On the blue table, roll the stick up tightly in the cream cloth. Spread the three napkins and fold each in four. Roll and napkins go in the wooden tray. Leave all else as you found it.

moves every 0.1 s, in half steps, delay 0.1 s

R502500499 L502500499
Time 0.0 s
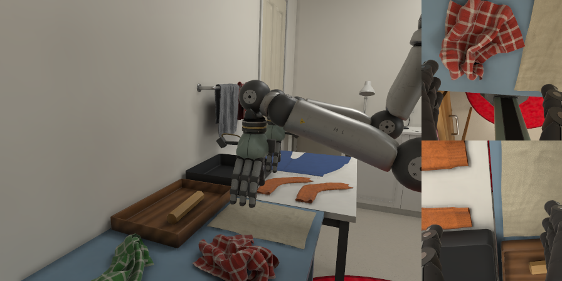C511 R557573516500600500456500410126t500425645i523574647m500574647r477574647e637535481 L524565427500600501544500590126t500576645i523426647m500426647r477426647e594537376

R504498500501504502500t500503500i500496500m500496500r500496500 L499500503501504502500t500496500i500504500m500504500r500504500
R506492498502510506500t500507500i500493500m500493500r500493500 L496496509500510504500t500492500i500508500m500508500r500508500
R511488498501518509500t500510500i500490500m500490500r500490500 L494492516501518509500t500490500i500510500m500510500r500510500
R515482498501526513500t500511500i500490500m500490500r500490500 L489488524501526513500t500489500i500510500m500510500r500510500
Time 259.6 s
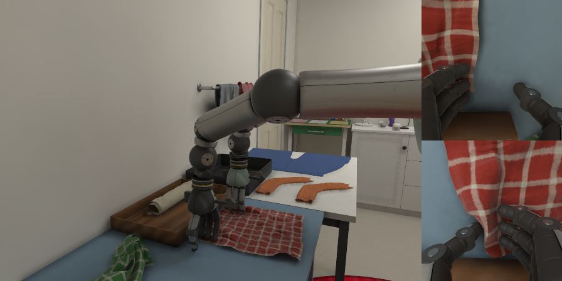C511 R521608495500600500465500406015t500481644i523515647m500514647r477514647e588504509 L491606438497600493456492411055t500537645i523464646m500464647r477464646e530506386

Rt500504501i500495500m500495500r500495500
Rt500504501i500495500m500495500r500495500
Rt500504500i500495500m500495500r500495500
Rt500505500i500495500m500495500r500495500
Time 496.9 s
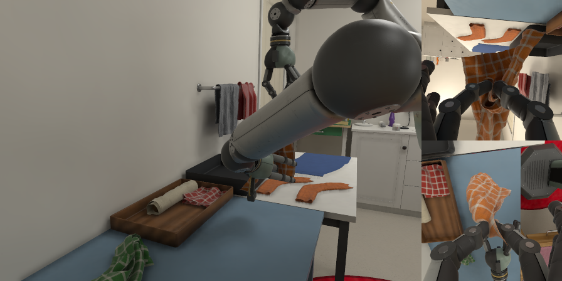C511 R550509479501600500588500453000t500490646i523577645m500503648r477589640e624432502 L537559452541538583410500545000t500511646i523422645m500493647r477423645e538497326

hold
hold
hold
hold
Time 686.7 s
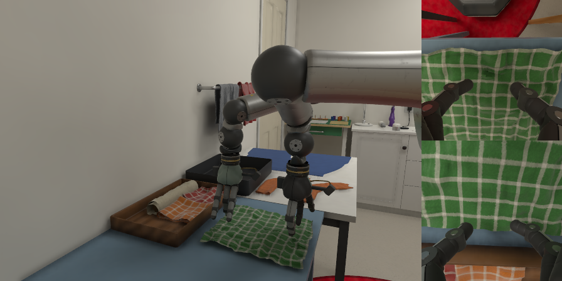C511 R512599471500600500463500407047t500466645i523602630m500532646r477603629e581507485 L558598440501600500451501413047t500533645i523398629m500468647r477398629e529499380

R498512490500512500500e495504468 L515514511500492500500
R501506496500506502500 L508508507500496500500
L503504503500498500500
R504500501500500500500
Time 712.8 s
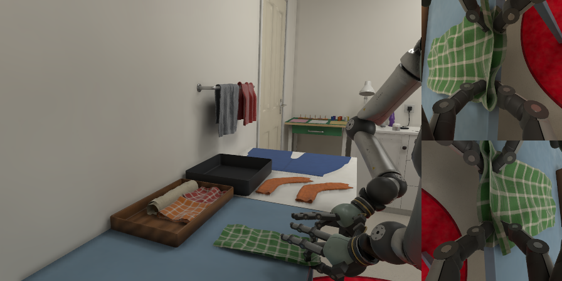C511 R572610436423563487437429532000t500493645i523596635m500511648r477594636e636542517 L562610415464563569563571468001t500505645i523404635m500487648r477406636e560517315

Rt500508496i500498502m500484493r500497502 L504502499i500501500
R504502499t500509496m500483493r500497502 Lr500501500
R504500499t500510495i500499500m500481491r500498501 L504502499i500502501r500499499
Rt500511495m500480491r500497502 Lt500494497i500504502m500515494r500500499
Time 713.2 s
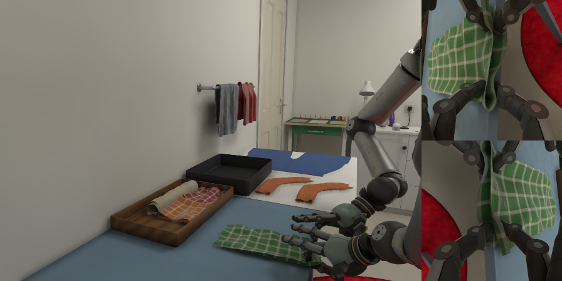C511 R572610436423563487437429532000t500493645i523591639m500511648r477590639e637543517 L562610415464563569563571468000t500505645i523407636m500487648r477409638e560517315

Ri500499500m500479490r500497502 L506502499t500493497i500505504m500516494r500503502
R502500502r500496502 L506500499i500505503m500517493r500505503
R504500499i500503498 Lt500492496i500505503m500519492r500506504
Lt500491496i500505503m500520492r500506504
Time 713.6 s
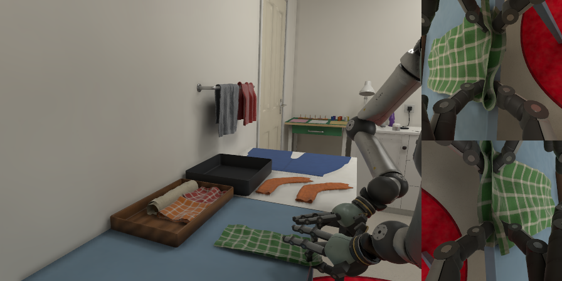C511 R572610436423563487437429531000t500494645i523585642m500511648r477586642e637543517 L563609415464563569563570468000t500505644i523412640m500488648r477412640e560517315

R504500499i500504498r500496502 L504502499t500490495i500506503m500521491r500506503
Rr500495502 L504500499i500506503
Li500505503r500503502
Rr500496502 L504500501i500504502r500504502
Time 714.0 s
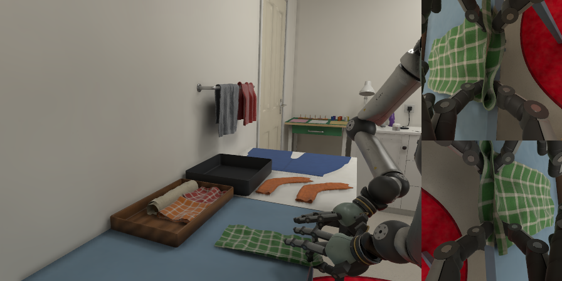C511 R573610435423563487437429532000t500494645i523588641m500511648r477581644e637543517 L563609415464563569564570468000t500505644i523418643m500488648r477418643e560517315

R504500499i500499500r500497501
Lr500502501
R504500499i500498501 L502500500i500501500r500502500
Ri500496502 L504500499r500501500
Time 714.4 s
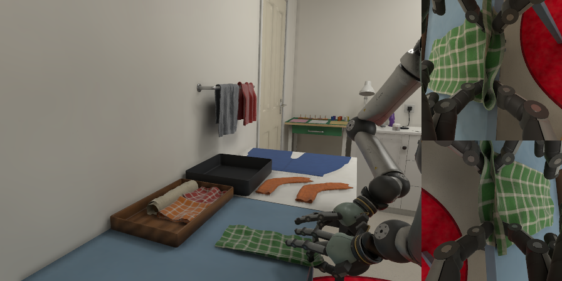C511 R573609435423563487437429531000t500494645i523587641m500511648r477577645e637543517 L563609415464563569564570468000t500505644i523422645m500488648r477421645e560517315

Ri500495503
hold
Ri500496502
Ri500498501
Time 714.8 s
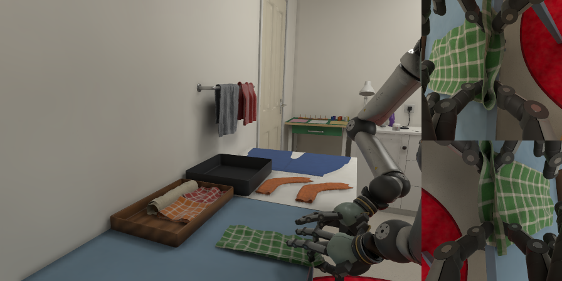C511 R573609435424563487437429531000t500494645i523582644m500511648r477577645e637543517 L564609415464563569564570468000t500505644i523422645m500488648r477422645e560517314

hold
Ri500499500
hold
Ri500499500
Ri500499500m500480491r500501500
R504500501t500500498i500505497m500491495r500507497
R506498499t500481501i500515491m500511499r500514492
R508498498t500472500i500517490m500526499r500517490
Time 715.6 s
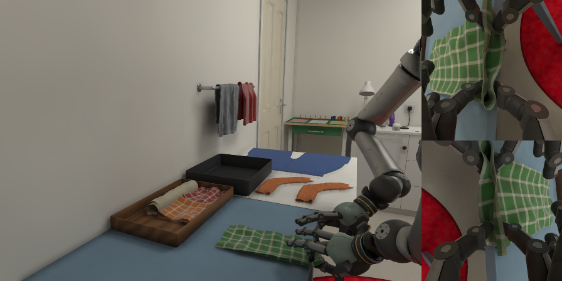C511 R574609435423563487437429531001t500491645i523584642m500510646r477583643e637543517 L564609415464563569564570468000t500505644i523422645m500488648r477422645e560517314

R509496496t500472500i500514491m500529500r500514491
R513496495t500478499i500511492m500521500r500511492
R515496495i500508494r500509493
R517498492m500503500e515510495
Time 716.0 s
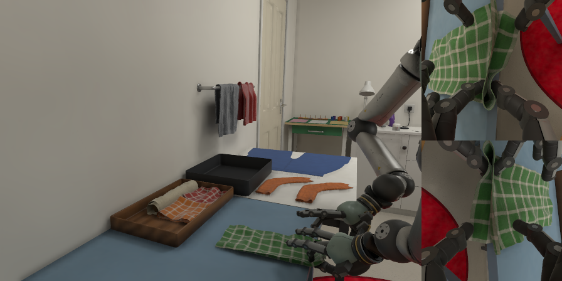C511 R576608434424563487436429531056t500464645i523601631m500537647r477598632e638544516 L564609415464563569564570468000t500505644i523422645m500488648r477422645e560517314

R519502492e523514493
R521506492e525514491
R519506492e523514491
R517510494
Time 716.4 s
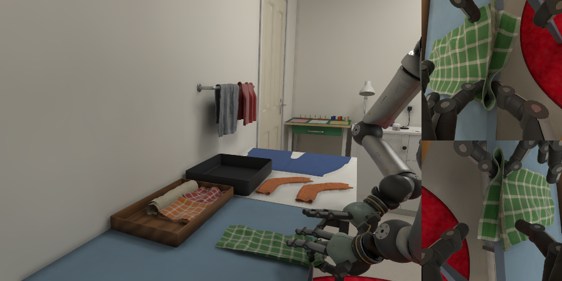C511 R580608432424563487436429532060t500460645i523601630m500538647r477602630e643547514 L564609415464563569564570468000t500505644i523422645m500488648r477422645e560517314

R515514495
R511516496
R507516496
hold
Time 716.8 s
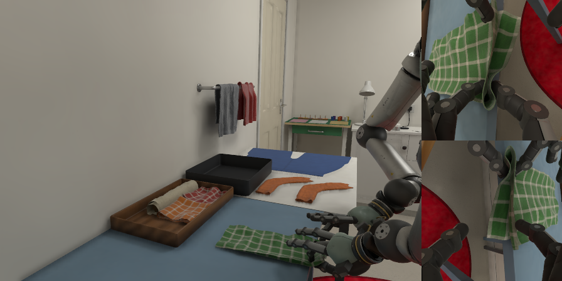C511 R582611431424563487437429531060t500460645i523601630m500538647r477602630e645549512 L564609415464563569564570468000t500505644i523422645m500488648r477422645e560517314

hold
hold
R502500502t500496500m500503500
R502498502t500493500m500507500
R500498502t500491500m500509500
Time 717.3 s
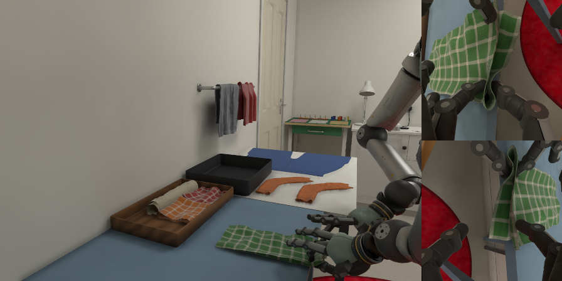C511 R582611431424563487436429531064t500458645i523601630m500540647r477602630e645549512 L564609415464563569563570468000t500505644i523422645m500488648r477422645e560517314

R497498503
R495498505
R493498506
R489500506
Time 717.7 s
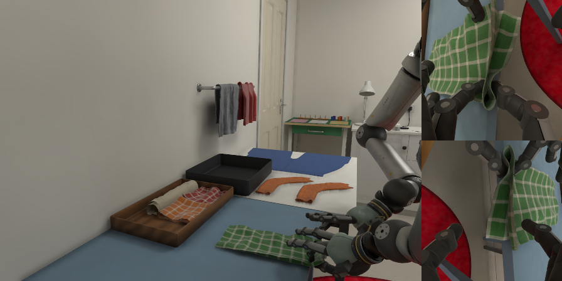C511 R580610432424563487437429531077t500452645i523601630m500547647r477602630e644548513 L564609415464563569564570468000t500505644i523422645m500488648r477422645e560517314

R484500510
R476502513e485486515
R473504516e483484516
R471504516e485484517
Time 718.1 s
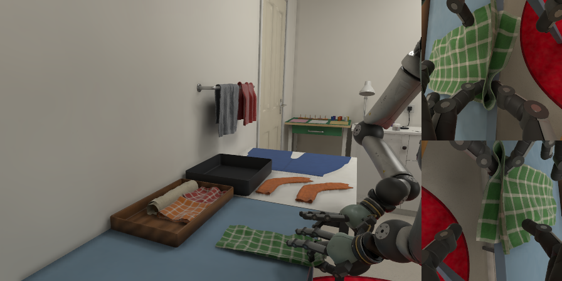C511 R575610434423563487437429531078t500451645i523601630m500547647r477602630e642546516 L564609415464563569564570468000t500505644i523422645m500488648r477422645e560517314

R471502516
R473500516
R478500513
hold
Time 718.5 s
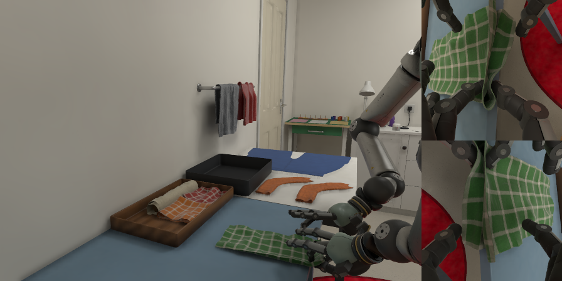C511 R569611437424563487437429531078t500451645i523601630m500547647r477602630e640543518 L564609415464563569564570468000t500505644i523422645m500488648r477422645e560517314

R498502502
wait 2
Rt500503500m500499500
R504500499t500506500m500495500
Rt500509500m500492500
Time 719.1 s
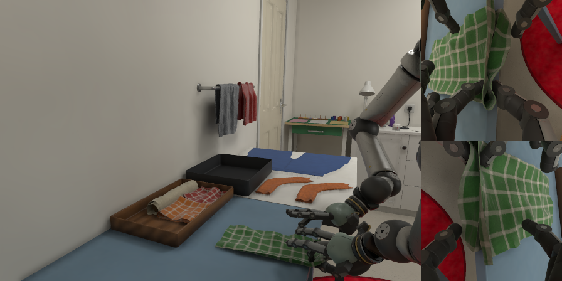C511 R569610438423563487437429531075t500453645i523601630m500546647r477602630e640543519 L564609415464563569564570468000t500505644i523422645m500488648r477422645e560517314

R504500499t500511500m500489500
R504500499t500511500m500488500
R506502499t500501500m500498500
Rt500505500i500500499m500492499r500498502
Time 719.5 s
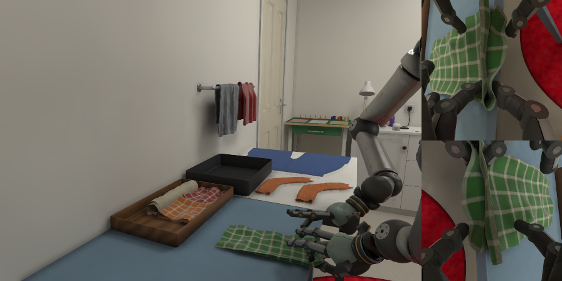C511 R569610437424563487436429531054t500463645i523601630m500535647r477602630e640543518 L564609415464563569564570468000t500505644i523422645m500488648r477422645e560517314

R504500499t500501500i500501499m500498500r500501500
Rt500505500m500495500
R504500499t500501500i500503497m500499500
Rt500504500i500502498m500493499r500499500
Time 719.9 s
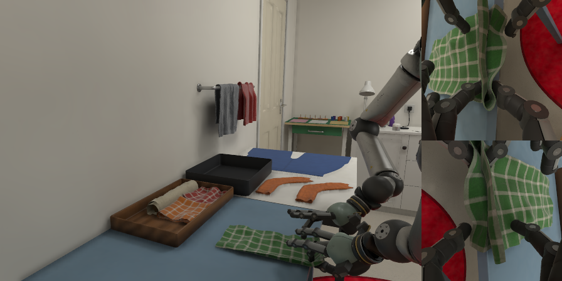C511 R570610437424563487437429531048t500465645i523600632m500531647r477602630e640543518 L564609415464563569564570468000t500505644i523422645m500488648r477422645e560517314

R506502499t500501500i500503497m500499500r500501499
Ri500503497m500498500
R504500499t500506499i500502498m500493499r500502499
R504500499t500502500i500504496m500501500r500503497
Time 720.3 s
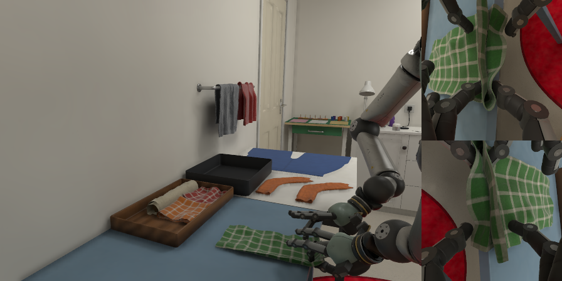C511 R570610437423563487437429531043t500467645i523599633m500528646r477601631e641544518 L564609415464563569563570468000t500505644i523422645m500488648r477422645e560517314

Ri500504496r500502498
R504500499i500504496
R504500499
hold
